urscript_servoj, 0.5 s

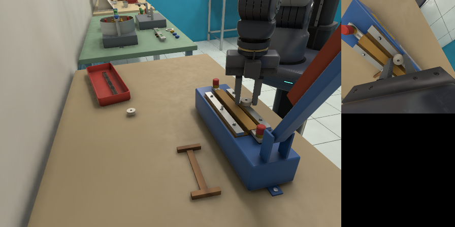R joints -15 38 85 0 56 158, 509 121 100, 0 0 -100, -60 80 0, 31. Torso joints 496. Base. Camera 983 391 399, -54 -65 -54, -74 67 -5
servoj([-0.2614, 0.6671, 1.4914, 0.0034, 0.9856, 2.7535])
rq_move(184)
set_torso([0.496])
set_base([0.000, 0.000, 0.0000])

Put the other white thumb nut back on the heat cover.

servoj([-0.2616, 0.6434, 1.4809, 0.0028, 1.0204, 2.7707])
rq_move(150)
